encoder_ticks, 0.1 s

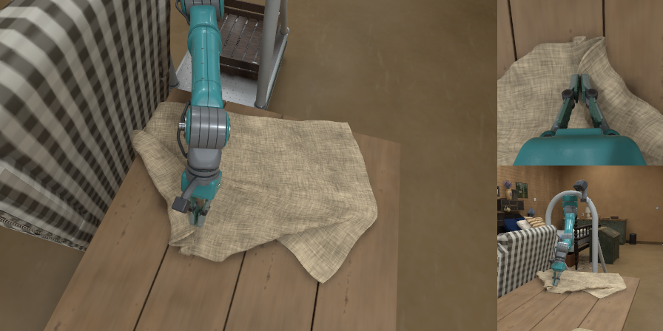R joints -21 55 42 -11 -70 -157, 1150 281 843, 50 -1 -87, -2 -100 0, 4. Camera 1294 415 1463, -44 -9 -89, -27 96 4
1809,2675,2528,1919,1256,267,4

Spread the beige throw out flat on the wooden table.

1812,2671,2533,1921,1254,263,6
